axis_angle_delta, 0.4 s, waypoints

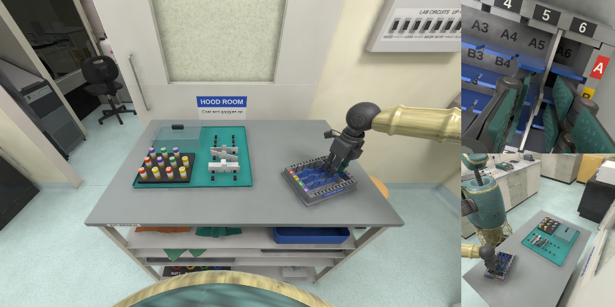R 672 -291 53, 1 0 -100, 51 -86 0, 24. Head 11 42. Camera 133 15 554, 73 14 -66, 19 -98 0

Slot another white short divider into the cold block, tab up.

position: -0.2 1.7 3.7; rotation: 0.01 -0.01 1.00 3.0
head: 0.1 0.0
